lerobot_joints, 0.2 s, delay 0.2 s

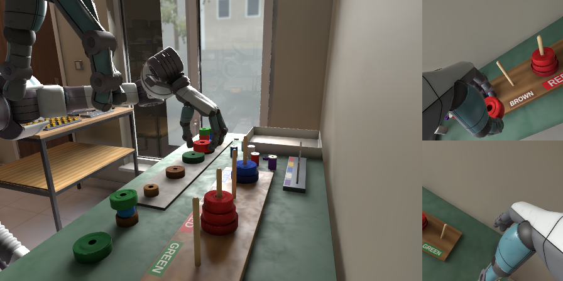R joints 136 46 -61 97 73 -101 45, 785 -230 1215, 0 0 -100, 100 0 0, 119, tips 21 -14 152, 30 130 154, 6 130 155. L joints 124 58 -71 113 65 -85 55, 766 252 1003, -1 0 -100, -100 -5 1, 48, tips 22 -23 153, 30 -89 154, 5 -92 155. Torso joints 292. Base. Camera 1054 -468 1246, -32 90 -29, 94 33 -1
{"right_j1.pos": 135.8, "right_j2.pos": 45.8, "right_j3.pos": -61.1, "right_j4.pos": 96.7, "right_j5.pos": 72.5, "right_j6.pos": -100.7, "right_j7.pos": 44.6, "right_grip.pos": 100, "right_thumb_x.pos": 21.3, "right_thumb_y.pos": -13.6, "right_thumb_z.pos": 151.9, "right_index_x.pos": 29.9, "right_index_y.pos": 129.6, "right_index_z.pos": 153.6, "right_middle_x.pos": 5.8, "right_middle_y.pos": 130.3, "right_middle_z.pos": 154.5, "left_j1.pos": 123.6, "left_j2.pos": 57.6, "left_j3.pos": -71.3, "left_j4.pos": 112.6, "left_j5.pos": 65.1, "left_j6.pos": -85.4, "left_j7.pos": 55.2, "left_grip.pos": 40, "left_thumb_x.pos": 21.8, "left_thumb_y.pos": -22.6, "left_thumb_z.pos": 153.2, "left_index_x.pos": 29.9, "left_index_y.pos": -89.2, "left_index_z.pos": 154.4, "left_middle_x.pos": 5.2, "left_middle_y.pos": -92.1, "left_middle_z.pos": 154.7, "t1.pos": 292.4, "forward.pos": 0.0, "left.pos": 0.0, "turn_left.pos": 0.0}

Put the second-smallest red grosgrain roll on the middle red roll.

{"right_j1.pos": 135.9, "right_j2.pos": 45.8, "right_j3.pos": -61.0, "right_j4.pos": 96.6, "right_j5.pos": 72.6, "right_j6.pos": -100.8, "right_j7.pos": 44.6, "right_grip.pos": 100, "right_thumb_x.pos": 21.2, "right_thumb_y.pos": -13.5, "right_thumb_z.pos": 151.9, "right_index_x.pos": 30.0, "right_index_y.pos": 129.5, "right_index_z.pos": 153.6, "right_middle_x.pos": 5.7, "right_middle_y.pos": 130.2, "right_middle_z.pos": 154.5, "left_j1.pos": 126.7, "left_j2.pos": 45.4, "left_j3.pos": -72.0, "left_j4.pos": 103.6, "left_j5.pos": 64.7, "left_j6.pos": -86.8, "left_j7.pos": 53.9, "left_grip.pos": 27, "left_thumb_x.pos": 22.5, "left_thumb_y.pos": -39.5, "left_thumb_z.pos": 150.8, "left_index_x.pos": 29.7, "left_index_y.pos": -79.0, "left_index_z.pos": 152.2, "left_middle_x.pos": 5.5, "left_middle_y.pos": -84.8, "left_middle_z.pos": 153.1, "t1.pos": 290.4, "forward.pos": 0.0, "left.pos": 0.0, "turn_left.pos": 0.0}
